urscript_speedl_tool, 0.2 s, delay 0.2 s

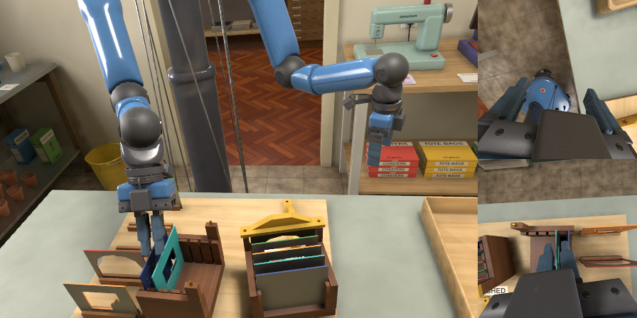R -214 494 455, -1 87 -50, -100 -1 1, 14. L 313 554 785, 0 100 0, -56 0 -83, 94. Base. Camera 675, -6 57 82, 99 11 0

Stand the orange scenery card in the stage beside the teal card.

speedl(in_tool([0.006, 0.073, -0.004, 0.28, -0.15, -0.64]), a=5) # right
rq_move(216) # right
speedl(in_tool([0.000, 0.000, 0.000, 0.00, 0.00, 0.00]), a=5) # left
rq_move(0) # left
set_base([0.000, 0.000, 0.00])
